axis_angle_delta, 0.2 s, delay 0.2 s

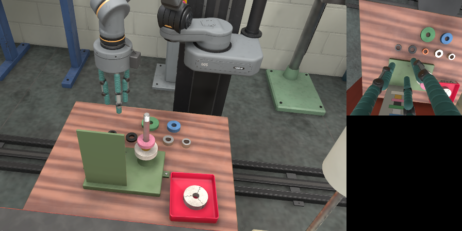R 448 -295 904, 0 0 -100, -78 63 0, 47. Base. Camera 1136 -118 1499, -74 0 -67, -7 99 8

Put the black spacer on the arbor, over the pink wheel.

position: -1.8 -2.3 -9.3; rotation: -0.90 -0.23 -0.36 0.2
base: 0.0 0.0 0.0
